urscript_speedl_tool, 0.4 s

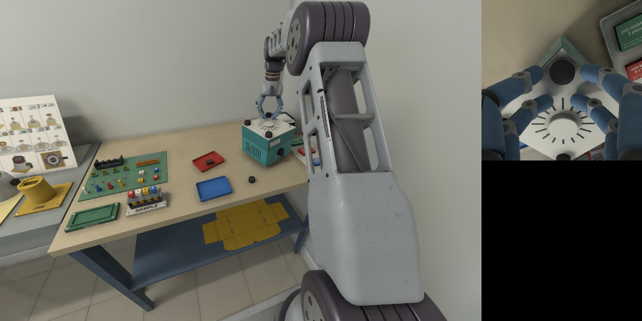R 125 334 744, 0 100 0, 99 0 -11, 39, tips 18 -27 146, 18 28 146, -18 17 144, -18 -18 144. Base. Head -19 39. Camera 503, 0 63 78, 100 0 0

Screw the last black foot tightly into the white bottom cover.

speedl(in_tool([0.000, 0.000, -0.033, 0.00, 0.00, 0.00]), a=5)
rq_move(162)
set_thumb([0.000, -0.007, 0.000])
set_index([0.000, 0.002, 0.000])
set_middle([0.000, 0.016, 0.002])
set_ring([0.000, -0.016, 0.002])
set_base([0.000, 0.000, 0.000])
set_head([0.00, 0.00])
